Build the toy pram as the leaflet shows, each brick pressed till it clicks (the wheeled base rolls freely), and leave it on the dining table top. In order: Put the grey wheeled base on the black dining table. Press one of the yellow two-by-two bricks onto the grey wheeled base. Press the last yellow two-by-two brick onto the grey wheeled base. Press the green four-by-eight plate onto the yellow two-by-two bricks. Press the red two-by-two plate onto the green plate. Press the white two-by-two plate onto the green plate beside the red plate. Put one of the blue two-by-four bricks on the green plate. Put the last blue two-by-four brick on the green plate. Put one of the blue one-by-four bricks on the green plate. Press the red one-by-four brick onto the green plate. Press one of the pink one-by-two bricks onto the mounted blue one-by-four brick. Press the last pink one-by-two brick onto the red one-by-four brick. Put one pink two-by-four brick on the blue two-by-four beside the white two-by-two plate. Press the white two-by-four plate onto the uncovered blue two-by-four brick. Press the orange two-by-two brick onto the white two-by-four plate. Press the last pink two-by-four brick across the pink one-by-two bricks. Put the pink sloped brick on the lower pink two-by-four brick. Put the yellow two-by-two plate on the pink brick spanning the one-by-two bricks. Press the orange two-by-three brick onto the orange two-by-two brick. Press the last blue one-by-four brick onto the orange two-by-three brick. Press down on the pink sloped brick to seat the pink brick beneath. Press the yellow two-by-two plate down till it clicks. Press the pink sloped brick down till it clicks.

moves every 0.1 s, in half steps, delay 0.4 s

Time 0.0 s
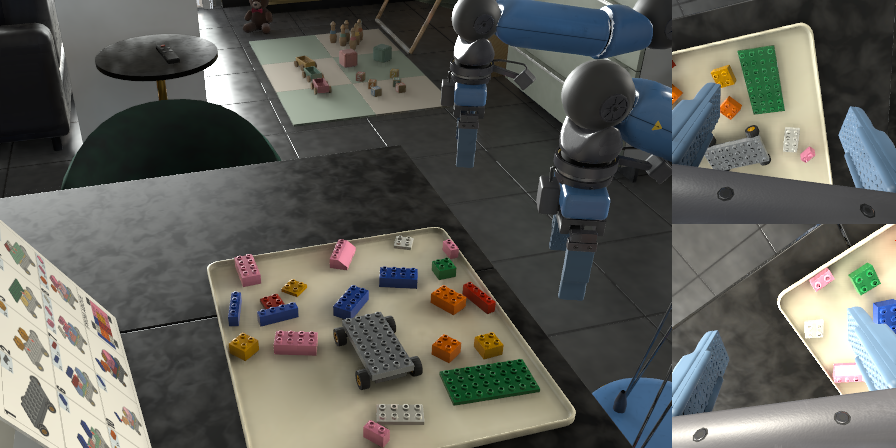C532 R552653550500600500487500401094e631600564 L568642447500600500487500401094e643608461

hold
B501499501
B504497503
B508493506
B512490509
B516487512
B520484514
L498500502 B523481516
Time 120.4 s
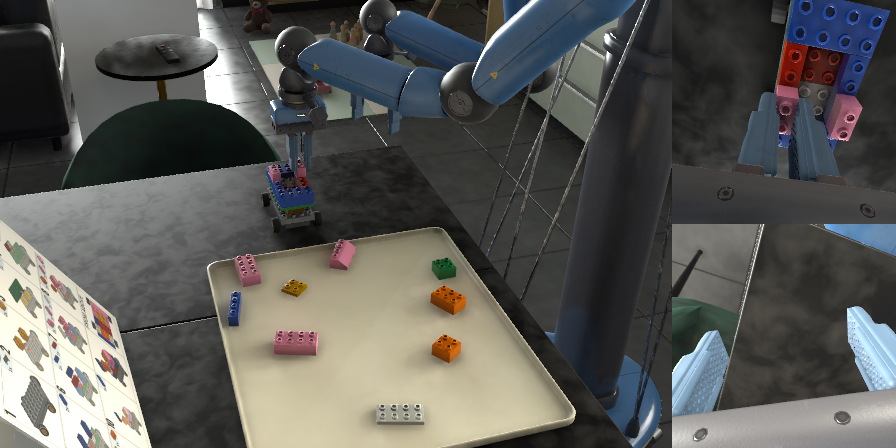C532 R518678633499600500570501428094e594640614 L480675578499600500404499473014e551622541

hold
hold
L501500498
L501492498
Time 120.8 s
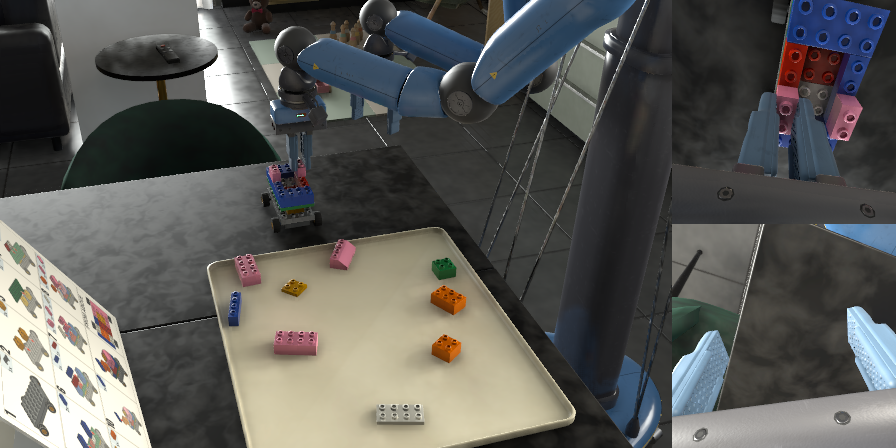C532 R518678633499600500570501428094e594640614 L480675578500600500404500473014e551622541

hold
L499496502
L499498502
hold
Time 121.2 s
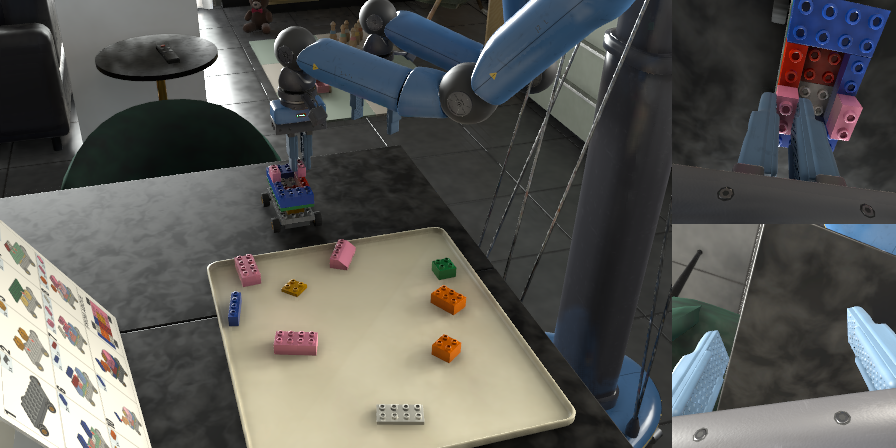C532 R518678633499600500570501428094e594640614 L480674578500600500404500473014e551622541

hold
L501502498
L501504498
L501506498
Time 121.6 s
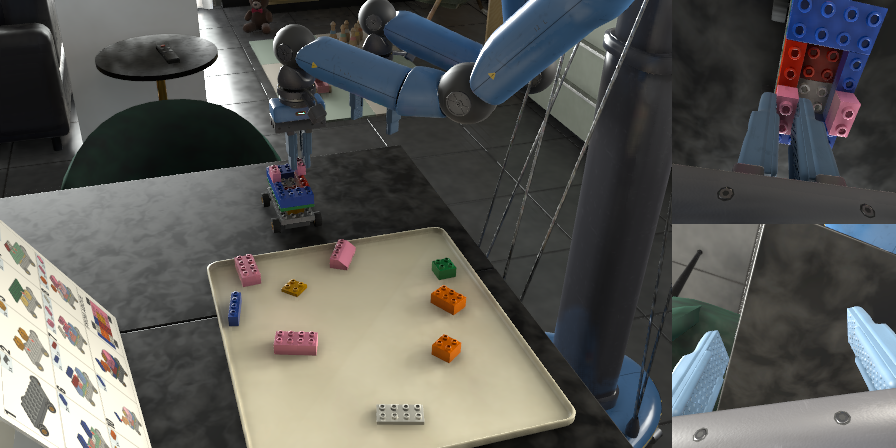C532 R518678633499600500570501428094e593640614 L480674578500600500404500473014e550622541

L500508500
L502510501
L502510501
L503514499
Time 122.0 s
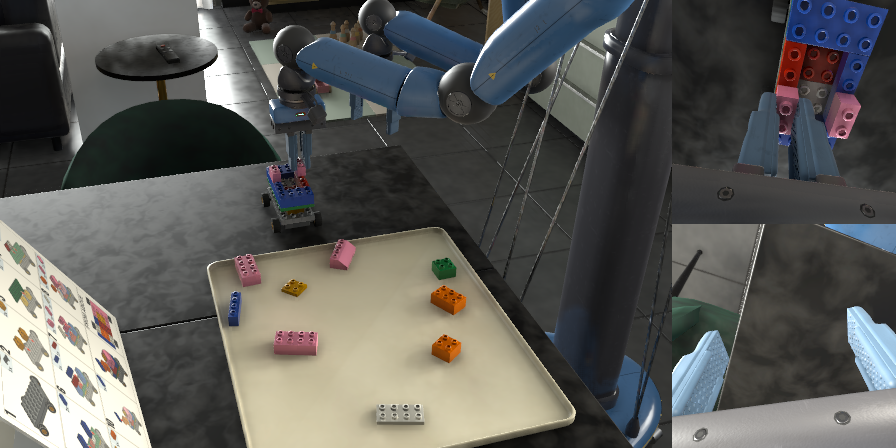C532 R518678633499600500570501428094e593640614 L480674578500600500404500473014e551622541

L503516497
L503512497498500499500
L503510499
L500506500
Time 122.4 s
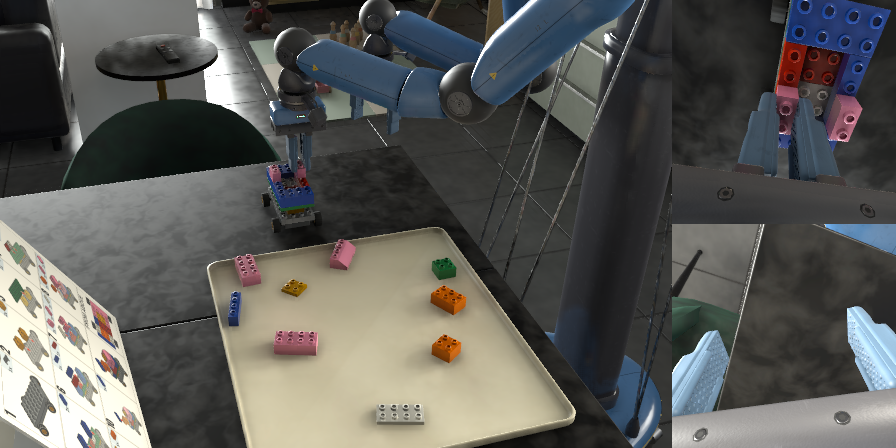C532 R518678633499600500570501428094e593640614 L480675578500600501404500473014e551622541

L500502500
hold
hold
hold
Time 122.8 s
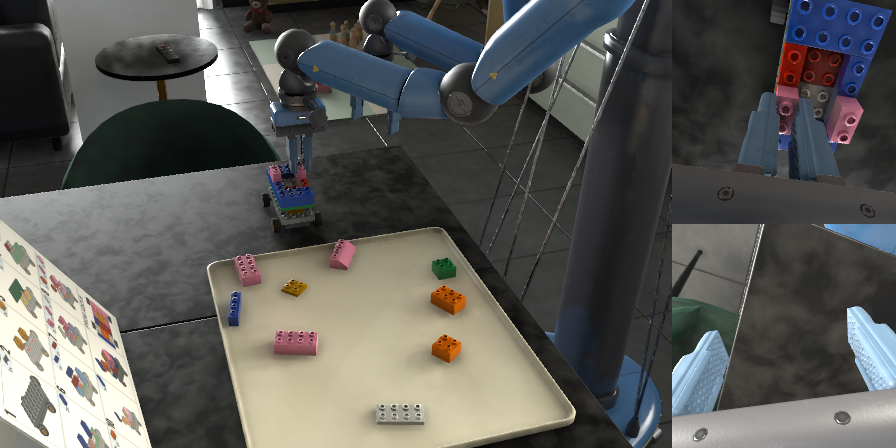C532 R518678633499600500570501428094e594640614 L480676578500600500404500473014e551622541

L500502500500500500510
hold
hold
hold
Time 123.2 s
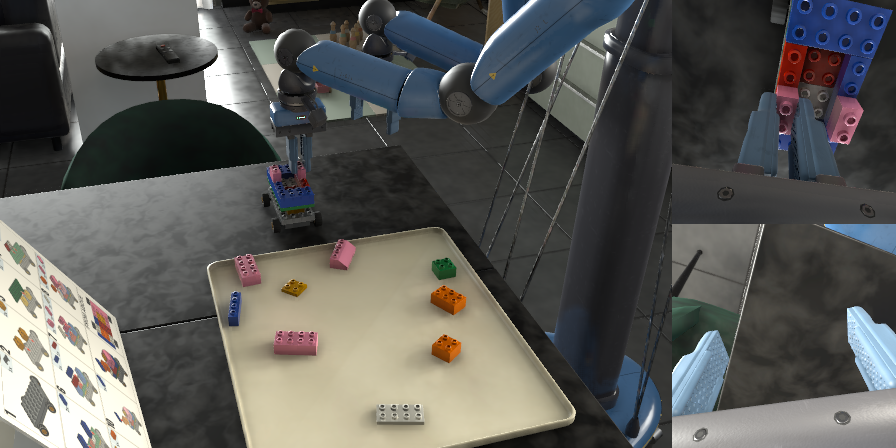C532 R518678633499600500570501428094e594640614 L480676578500600500404500473014e551622541

hold
hold
hold
hold
